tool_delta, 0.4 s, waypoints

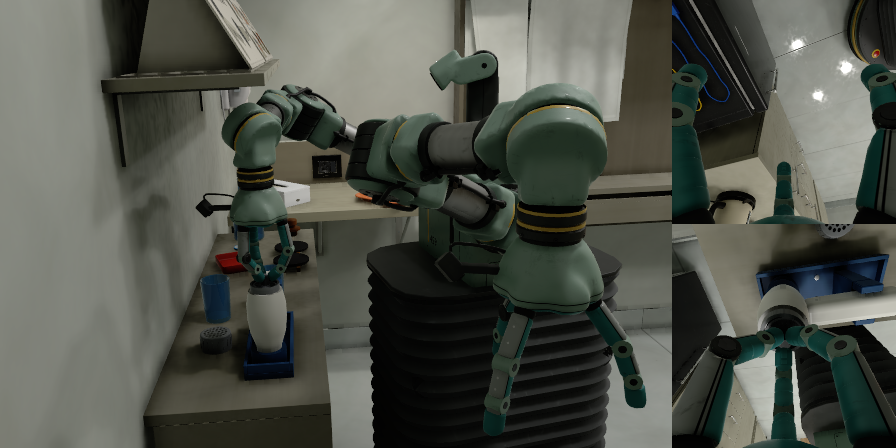R -138 367 1020, 0 100 0, 56 -1 83, 7, tips 0 -9 146, 9 5 146, -13 7 146. L 186 323 551, 0 100 0, -24 0 97, 142, tips 0 82 147, 71 -41 147, -71 -41 147. Base. Camera 545, -1 27 96, 100 4 0

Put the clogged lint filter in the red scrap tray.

R507506482500500504493t500509495i487493492m513493493 L500500500 B500500500
